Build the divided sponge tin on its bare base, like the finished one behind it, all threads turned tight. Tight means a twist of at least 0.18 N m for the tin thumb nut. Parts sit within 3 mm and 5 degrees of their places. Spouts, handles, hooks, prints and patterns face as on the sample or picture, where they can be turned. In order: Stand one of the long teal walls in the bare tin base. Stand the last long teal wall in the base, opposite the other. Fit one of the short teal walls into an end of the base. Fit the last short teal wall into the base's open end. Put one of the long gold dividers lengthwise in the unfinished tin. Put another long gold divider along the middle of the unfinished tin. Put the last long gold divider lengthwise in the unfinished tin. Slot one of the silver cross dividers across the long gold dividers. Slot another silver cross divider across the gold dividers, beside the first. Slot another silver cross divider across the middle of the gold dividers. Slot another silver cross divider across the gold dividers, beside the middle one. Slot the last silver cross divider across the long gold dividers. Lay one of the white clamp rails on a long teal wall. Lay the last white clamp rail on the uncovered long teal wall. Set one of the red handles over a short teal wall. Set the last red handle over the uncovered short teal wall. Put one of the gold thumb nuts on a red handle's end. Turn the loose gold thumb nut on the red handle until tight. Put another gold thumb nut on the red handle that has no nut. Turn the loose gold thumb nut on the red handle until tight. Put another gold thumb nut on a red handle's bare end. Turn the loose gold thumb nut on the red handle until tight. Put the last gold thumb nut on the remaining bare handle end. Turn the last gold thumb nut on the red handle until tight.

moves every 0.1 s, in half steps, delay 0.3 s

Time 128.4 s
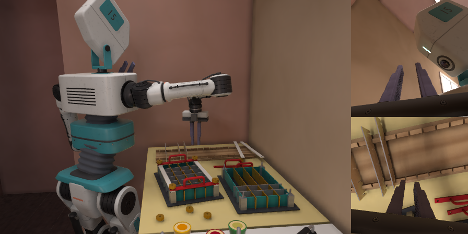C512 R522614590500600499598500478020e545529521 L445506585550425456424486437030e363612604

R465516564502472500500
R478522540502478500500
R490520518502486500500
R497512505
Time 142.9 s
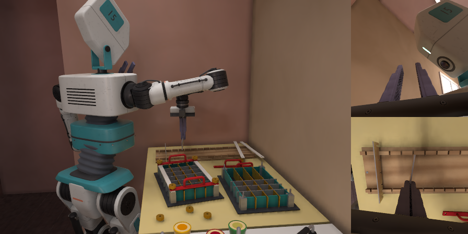C512 R512608591500600501599500485001e545526525 L445506585550426456424486437030e362612604

R565498419498534500500
R565498419498534500500
R563500419498534500500
R565500419498534500500
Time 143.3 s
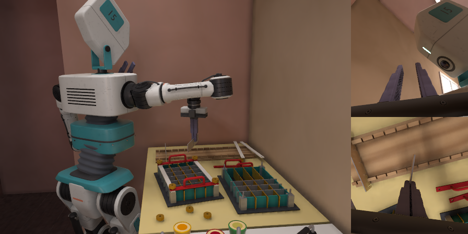C512 R526607574500600501592500460001e543533500 L445506585550426456424486437030e362612604

R565500419498532500500
R565500419498532500500e458540434
R565500419498534498500e458540445
R565500419498534498500e459534451
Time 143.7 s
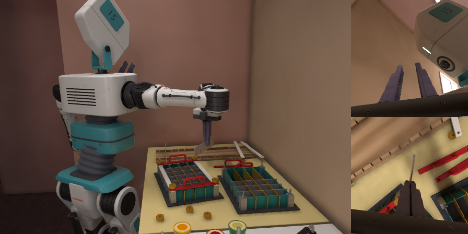C512 R540607556499600501578501438001e535542481 L445506585550426456424486437030e362612604

R565500419498534500500e463526460
R565500419498534500500e468524469
R565502419498534500500
R565504419498534498500
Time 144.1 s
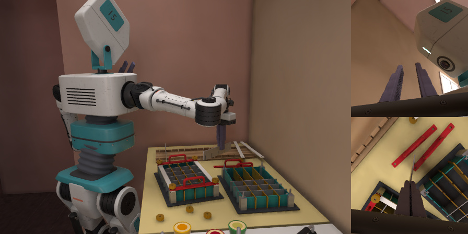C512 R555607538500600500560501420001e526550469 L445506585550426456424486437030e362612604

R565508419498532498500
R563512423498532500500e486510489
R559518428498534500500
R552524437500534498500
